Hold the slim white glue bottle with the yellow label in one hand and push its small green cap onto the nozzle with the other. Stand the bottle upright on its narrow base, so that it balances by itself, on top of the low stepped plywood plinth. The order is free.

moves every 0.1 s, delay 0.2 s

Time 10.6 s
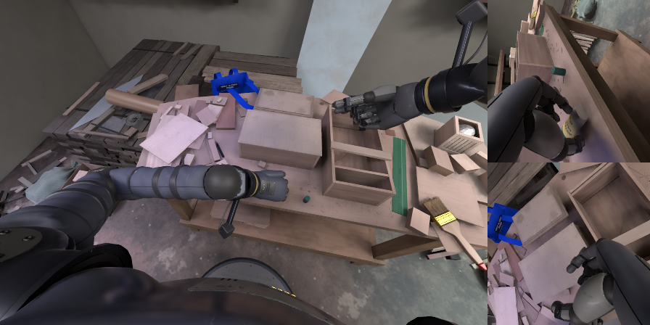C555 R554569336412541525548571552030t515516624i515577625m506544574r490540566l478539560e633563255 L520625314511584553402500520020t515479624i516430626m506457575r490460566l478461560e415603305

Lt501495500i500506500
Lt500494500i500507500
Lt501494500i501507500
Lt501491498i501510497m500500499l500500499
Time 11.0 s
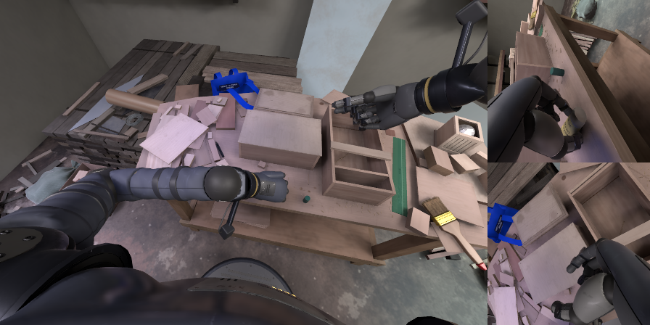C555 R554569336412541525548571552030t515516624i515577625m506544574r490540566l478539560e633563255 L520625313511584553402501520014t514475625i515435626m506456575r490460566l478461560e415603305

R500500500 L500501501500500501500t502483495i503518493m500500497r500500497l501500497
Lt503476492i505524490
Li504523491m500500497r500500497l501499497
L500499499t503475492i504524491m500500497r500500497l501499497
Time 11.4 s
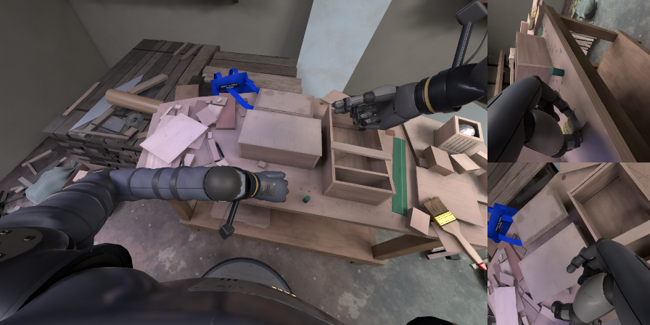C555 R554569336412541525548571552030t515516624i515577625m506544574r490540566l478539560e633563255 L520625313511584553402500520012t514474625i515437626m506456573r490460564l479461558e415603305

L504490497t503476492m500500497r500500497
L510475495m500500497r500500497l500500498
L515461493t505480494i497521492m500500497r500500497l500500498
L518454493501500500500t507487497i494515495m500500497l500500498
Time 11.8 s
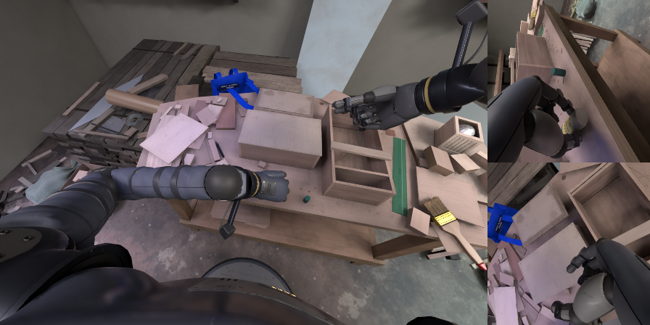C555 R554569336412541525548571552030t515516624i515577625m506544574r490540566l478539560e633563255 L521622313511584553402500520010t512472624i524438626m506456569r491460560l479460555e420602308

L521459500504503498500t508490498i494513496m500500497r500499498l500499498
L522468510508506496500i498513496m500500497l500499498
R499502500 L522477519512508494500t503487497m500500497
R498504499 L521483524514510493500t500484496i502515495m500499498r499499499l500499499
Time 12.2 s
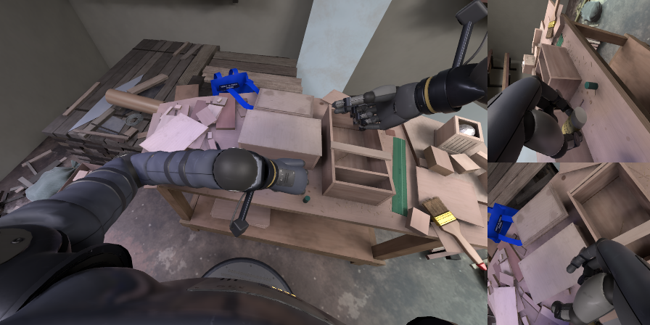C555 R554569336412541525548571552030t515516624i515577625m506544574r490540566l478539560e632563255 L529604312514582556403501523012t517473625i516437626m506456565r491460558l479460552e433597316

R499505499 L519487526514510493500t500482495i503518494
R499505499 L516489526514510492500t499480494i503520493r499499499
R498506498 L513491524514511492500t500478493i504522492r500498499
R498506498 L509492523514511492500t500475492i504524491
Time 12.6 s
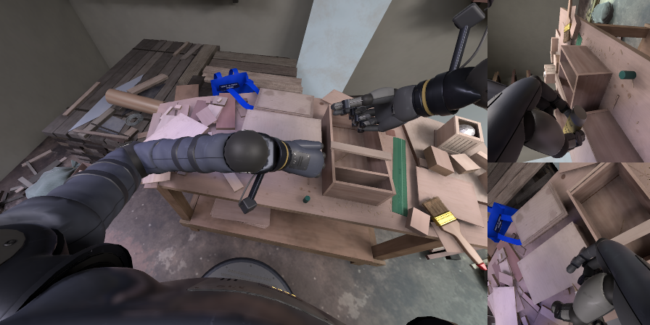C555 R553571336412541525548571552030t515516624i515577625m506544574r490540566l478539560e633564254 L539597323530567568407504537012t518473625i515437626m506455563r490459557l478458551e431593318

R498506498 L505493519514510492500
R498507498 L501494514515510493500t501476492
R498508498 L495495508515510493500t500483495i503518494
R498508498 L490495503514510493500t499489497i502512496
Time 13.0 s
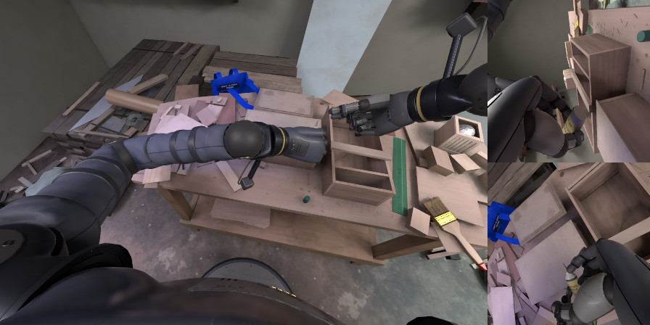C555 R553573335412541525548571553030t515516624i515577625m506544574r490540566l478539560e633565253 L543593331546550574414505550012t517473625i515437626m506455563r490457556l478458551e426591318

R497507498 L486496495513510493500
R498506499 L484496491512509493500t499488497
R498506499 L489498493507506496500
R498505499
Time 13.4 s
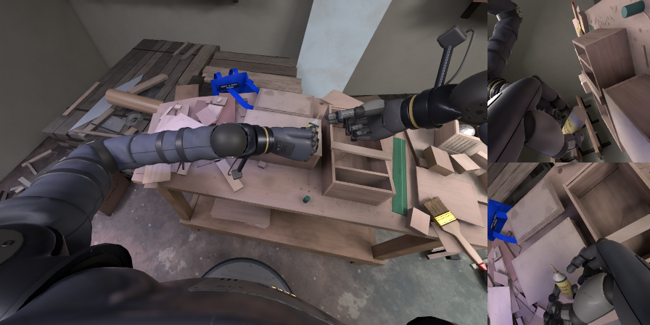C555 R552577334412541525548571552030t515516624i515577625m506544574r490540566l478539560e633566252 L539589332563525573424501565013t516474625i515437626m506455563r490457556l478458551e412588314

R499505499
R499505499
R498504499
R498503499 L499500499
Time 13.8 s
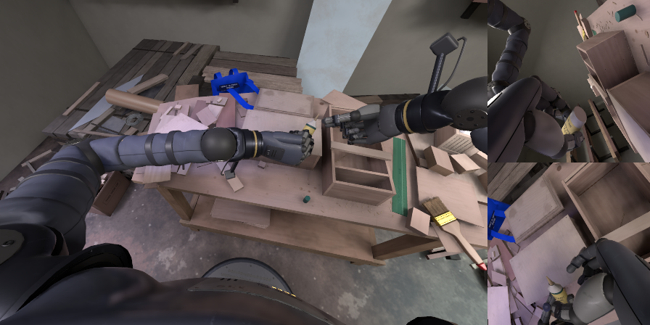C555 R551579334412541525548571552030t515516624i515577625m506544574r490540566l478539560e633567252 L538589331566521572426500568013t516474625i515437626m506455563r490457556l478458551e410587314

R498502500
hold
R500500500
hold
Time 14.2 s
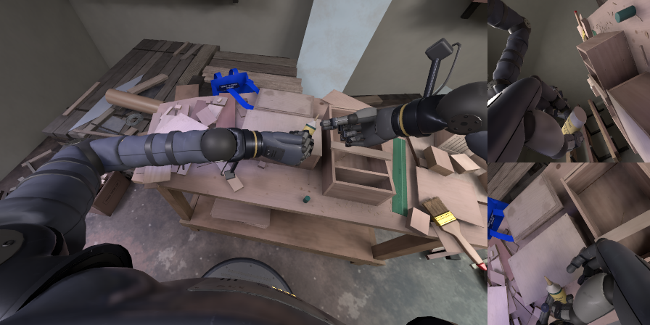C555 R550580334412541525548571553030t515516624i515577625m506544574r490540566l478539560e633567252 L537589331566521572426500568013t516474625i515437626m506455563r490457556l478458551e410587314

R499500500t500505500i500496500
R493504501500500501500t500506500
R488507502t500506500i500496500
R486508503t500505500i500496500
R487507502t500504500i500496500
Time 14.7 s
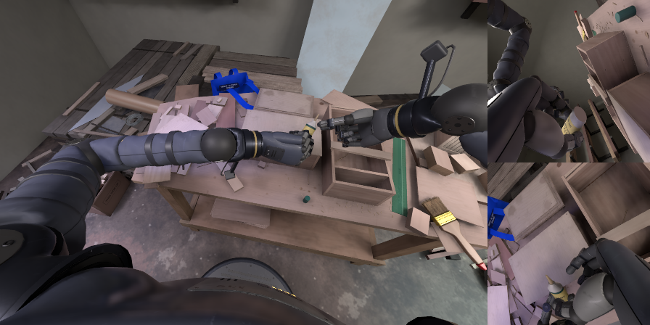C555 R548582334412540525547571552023t515521624i515574625m506544574r490540566l478539560e632569254 L537589331566521572426500568013t516474625i515437626m506455563r490457556l478458551e410587314

R490505502500500501500t500504500i500496500
R492504502t500504500i500496500
Rt500504500i500496500
Rt500504500i500496500 Lt499488497
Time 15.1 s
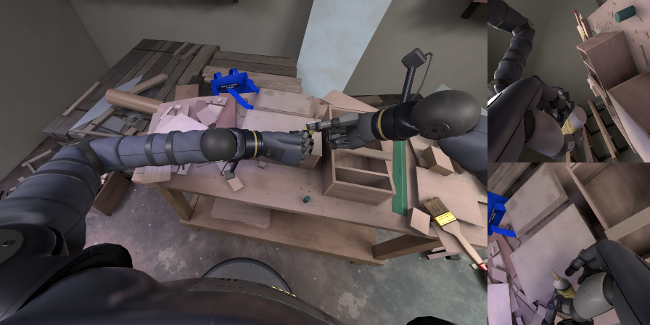C555 R543584335411539525546571553016t516526625i515570625m506544574r490540566l478539560e630571257 L537589331566521572426500568013t516474625i515437626m506455563r490457556l478458551e410587314

Rt500504500i500496500
Rt500504500i500496500
Rt500504500i500496500
Rt499505500i500495500
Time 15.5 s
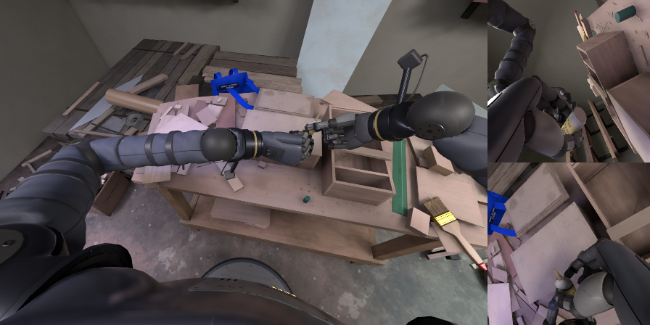C555 R543584335411539525546572552010t516530625i515566625m506544574r490540566l478539560e630571257 L537589331566521572426500568013t514474624i515437626m506455563r490457556l478458551e410587314

Rt499505500i500495500
Rt500503499i500497499
Rt501511496i501490496m500500498r500500498l501500498
Rt502518493i503483494m500500497r500500497
Rt502520492i503482493l501500497 Lt501491498i502509498
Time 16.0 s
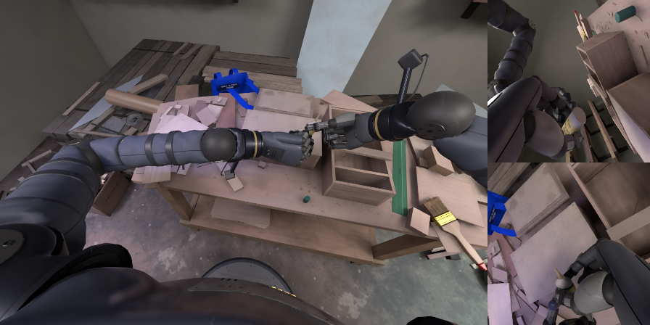C555 R543584335411539525546571552006t515533625i515563626m506544574r490540566l478539560e630571257 L537589331566521572426500568013t514474624i515437626m506455563r490457556l478458551e410587314

Rt502520493m500500497r500500497 Lt500497499i500503499
Ri503482493m500500497r500500497l501500498 Lt500501500i499499500
Rm500500497r500500497l501500498 Lt500502500i499498500
Rm500500497r500500497l500500498 Lt500503500i500497500
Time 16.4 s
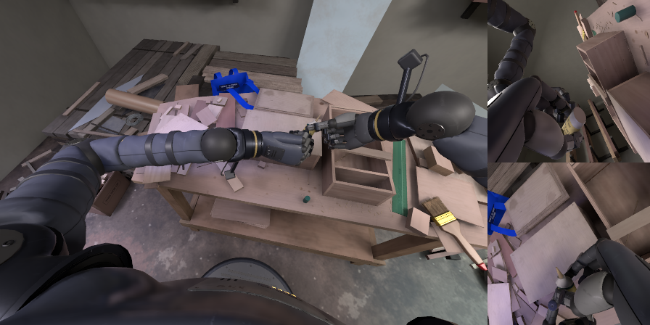C555 R543584335411539525546572552004t516534624i515562625m506544571r490540563l479539556e630571257 L538589331566521572426500568014t514474624i515436626m506455563r490457556l478458551e410587314

Lt500504500i500496500
Rm500500497r500501497l500500498 Lt501510500i500488500m500501505r500502504l500502504
Lt501507500m500500506r500501504l500501503
Rm500500497r500501498l500501498 Li500493499m500500506r500502507l501502506
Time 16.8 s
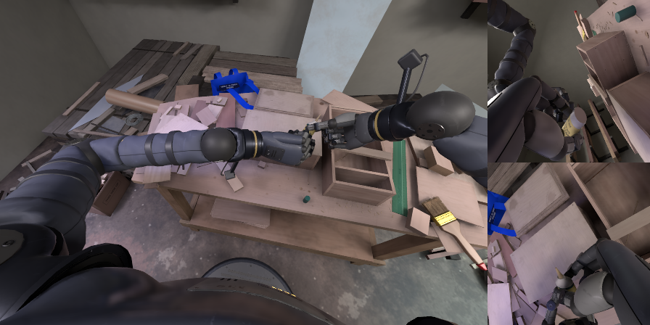C555 R543584335411539525546572552004t515534624i516562625m506544568r490540560l479539554e630571257 L537589331566521572426500568018t514477624i515433626m506455563r490457556l478458551e410587314

Lm500500506
Rm500501497r500501498l500501499 Lm500501505r500500503l500500503
Lr500500502l500500502
Lm500500502r500500502l500500502
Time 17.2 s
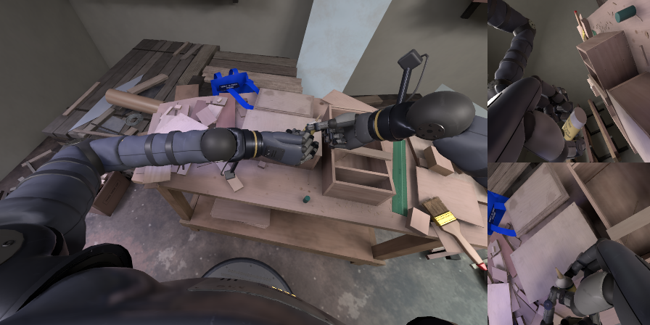C555 R543584335411539525546571552004t515534624i516562625m506544565r490541558l478540552e630571257 L537589331566521572426500568030t515484624i515423625m506456570r490459563l479461557e410587314

Rr499502499l500501499
L499499499r500500502
L496498496
L492497491
L487496487
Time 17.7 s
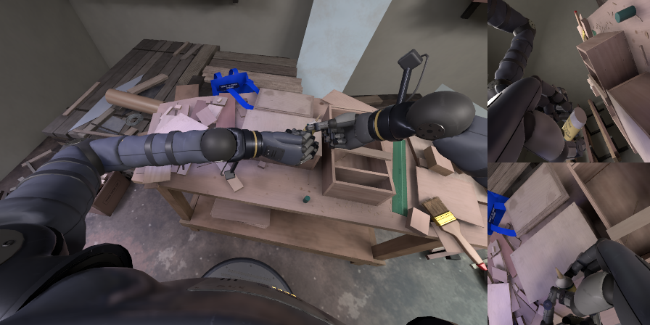C555 R543584335411539525546572552004t515534624i516562625m506545562r490543556l478542551e630571257 L537589330566521572426500568030t515484624i515423625m506456574r490459566l479461559e409587314

R499498501500500499500 L486496485
R499489507505498496500 L493500489495499504500
R499479516510497493500 L502505494490498508500
R499479531512496491500 L510511494488498510500
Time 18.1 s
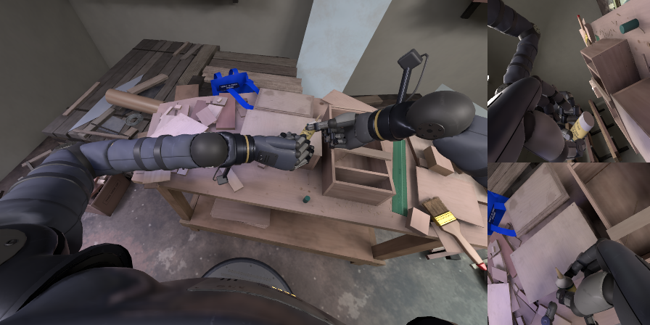C555 R543584336412540525547570553004t515534624i516562625m506545562r490543556l478542551e629571259 L532588325566523572426500567030t515484624i515423625m506456574r490459566l479461559e406587312

R498485543513496491500 L514516491487498511500
R497493550513496491500 L517519488487498510500
R497499552512497492500 L518522485488497510500
R498505552511497493500 L519524483488497511500
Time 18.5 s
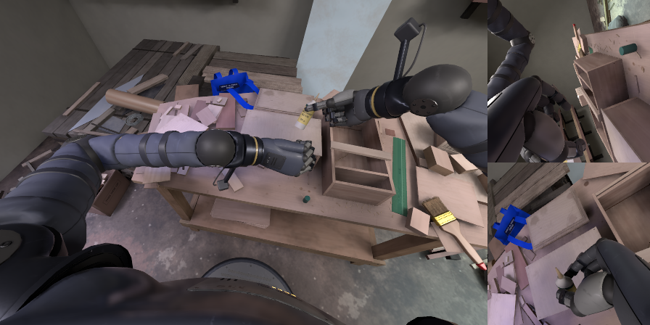C555 R542576351416546527551553568004t515534624i516562625m506545562r490543556l478542551e623570270 L536594322558545568424501565030t515484624i515423625m506456574r490459566l479461559e416587317

R498509552511497493500 L518525482488498510500
R498513552510498493500 L514525481487498510500
R497517551510498493500 L508523480487498510500
R497522548511497492500 L502519481489498509500
